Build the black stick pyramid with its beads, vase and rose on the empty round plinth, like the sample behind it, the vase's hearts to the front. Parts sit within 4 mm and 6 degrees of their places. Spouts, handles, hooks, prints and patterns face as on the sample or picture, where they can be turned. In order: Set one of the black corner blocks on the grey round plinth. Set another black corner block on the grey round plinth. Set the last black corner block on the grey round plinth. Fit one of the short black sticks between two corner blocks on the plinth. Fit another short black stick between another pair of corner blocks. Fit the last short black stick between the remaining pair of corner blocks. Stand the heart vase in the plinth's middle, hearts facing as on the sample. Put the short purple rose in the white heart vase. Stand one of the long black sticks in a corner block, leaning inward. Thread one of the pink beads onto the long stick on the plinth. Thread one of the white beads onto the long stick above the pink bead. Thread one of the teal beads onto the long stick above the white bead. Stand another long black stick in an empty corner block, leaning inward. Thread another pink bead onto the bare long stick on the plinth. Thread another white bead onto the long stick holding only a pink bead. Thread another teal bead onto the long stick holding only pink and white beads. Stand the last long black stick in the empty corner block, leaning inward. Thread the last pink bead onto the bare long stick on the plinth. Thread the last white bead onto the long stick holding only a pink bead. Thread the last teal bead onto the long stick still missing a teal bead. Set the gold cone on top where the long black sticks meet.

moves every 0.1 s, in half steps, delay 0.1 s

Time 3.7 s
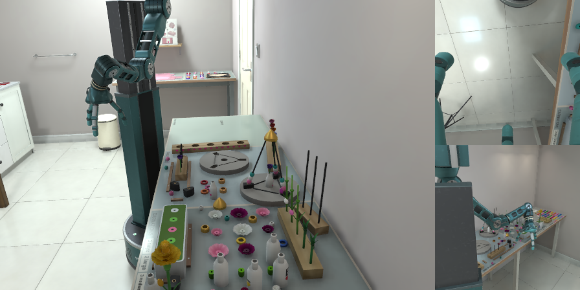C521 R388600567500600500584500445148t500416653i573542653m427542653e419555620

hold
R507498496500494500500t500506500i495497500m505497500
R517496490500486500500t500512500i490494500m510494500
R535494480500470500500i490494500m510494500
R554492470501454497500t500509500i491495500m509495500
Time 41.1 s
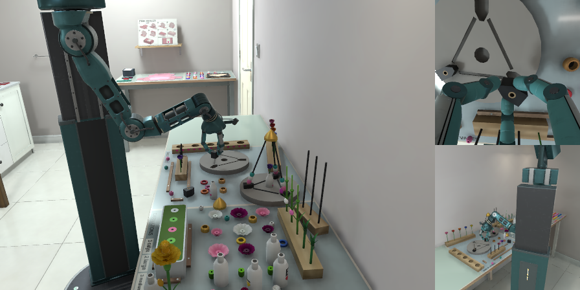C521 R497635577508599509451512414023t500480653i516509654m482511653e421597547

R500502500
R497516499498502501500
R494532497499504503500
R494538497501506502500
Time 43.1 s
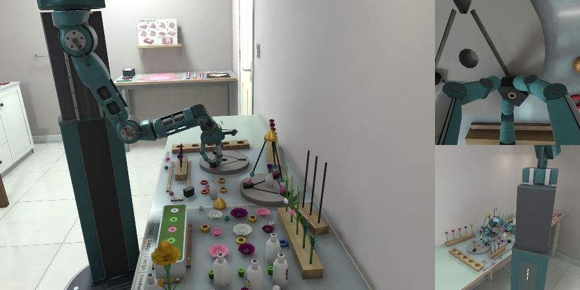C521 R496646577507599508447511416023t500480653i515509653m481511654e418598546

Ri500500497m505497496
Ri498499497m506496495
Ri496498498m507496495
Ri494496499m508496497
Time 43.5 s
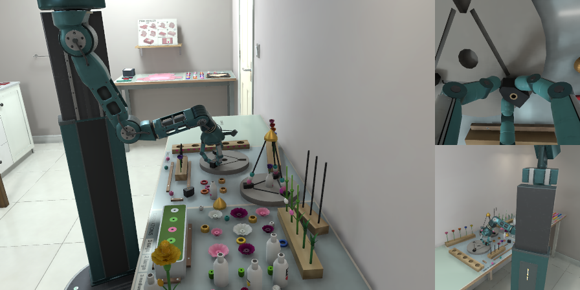C521 R496646577507599508447511416024t500480653i518510652m482510651e418598546

R502496499
R502492499
R500490500
R500492500
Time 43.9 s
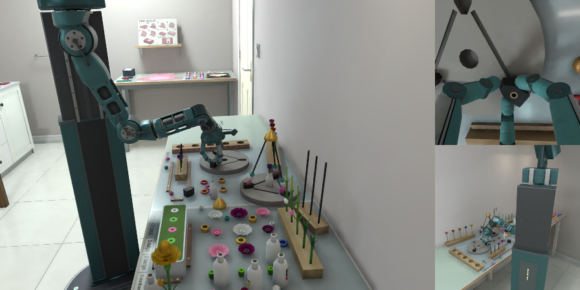C521 R496645577507599508447511416023t500480653i518510653m483510651e418598546

R499494498499500503500
hold
R500500500500500500500
hold
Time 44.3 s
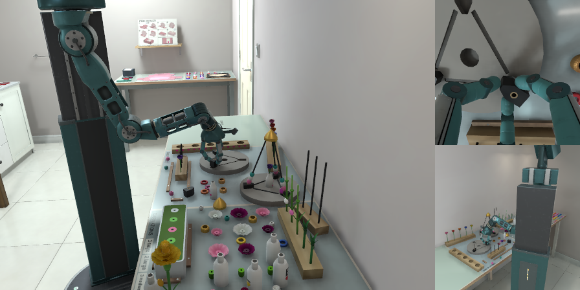C521 R496644576506599508447510416023t500480653i518510653m483510651e418598546

hold
R498500501496498497500
R499500503494496497500
R499502503491496496500
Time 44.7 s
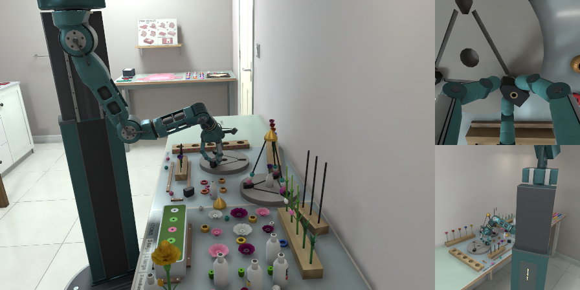C521 R496644577508599507448510415023t500480653i518510653m483510651e418598546

R497502504489496497500
R497502504489496497500
R499502503491496496500
R498504501
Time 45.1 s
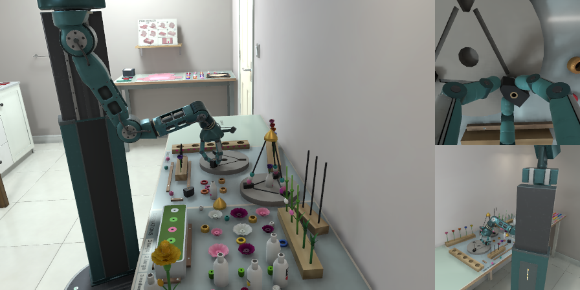C521 R496645577510599499450504413023t500480653i518510653m483510651e417598548

R497506499
R500506500
R502506499
hold
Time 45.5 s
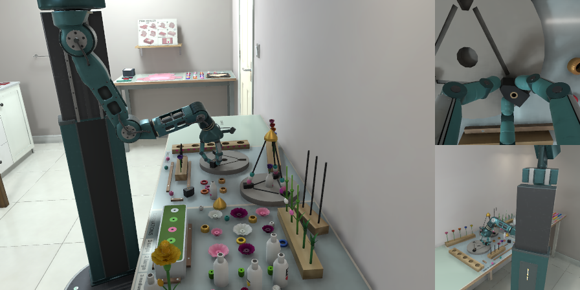C521 R496646577511599498451504413023t500480653i518510653m483510651e417599548

R498502501
hold
hold
R499502498
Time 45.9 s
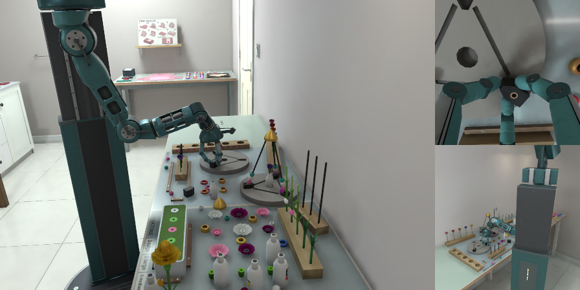C521 R495646577511599498451504413023t500480653i518510653m483510651e417599548

R501502497
R502502499
hold
hold
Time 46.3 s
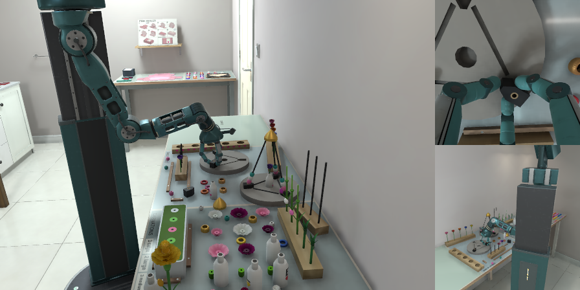C521 R495647577511599498451504413023t500480653i518510653m483510651e417599548

R501502502
hold
hold
R500498500
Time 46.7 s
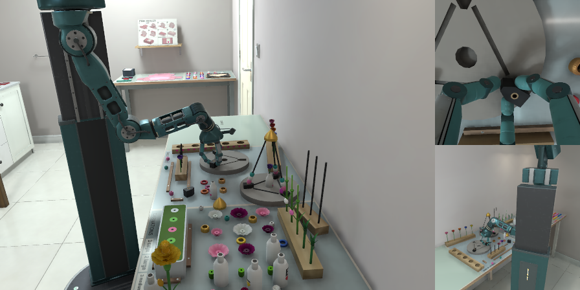C521 R495647577511599498451504413023t500480653i518510653m483510651e417599548

R500494500
R502492499
R500492500
R500494500
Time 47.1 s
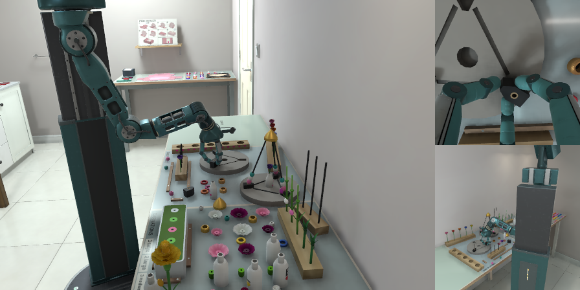C521 R496645577511599498451504413023t500480653i518510653m483510651e417599548

hold
hold
hold
R500500500498500501500
R500500500497500502500
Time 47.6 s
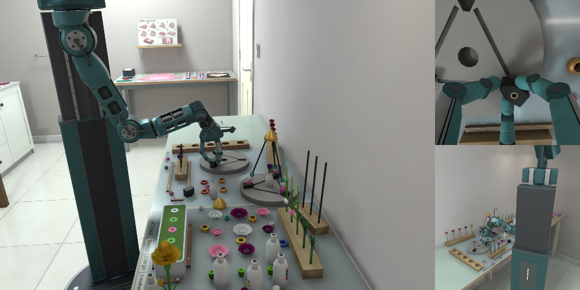C521 R496645577511599498451504413023t500480653i518510653m483510651e417598548

R499500503495500503500
R499500503496502505500
R500504500497502504500
R500506500498500501500
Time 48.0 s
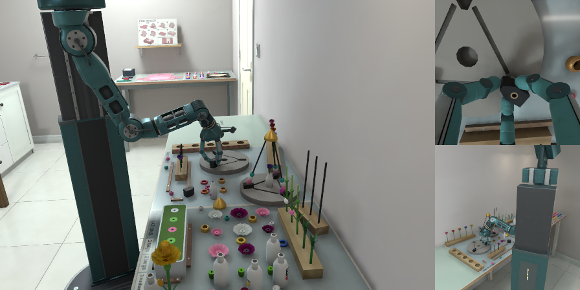C521 R495645577508600495450500413023t500480653i518510653m483510651e418598549

R500506500
hold
R500502500
R500502500
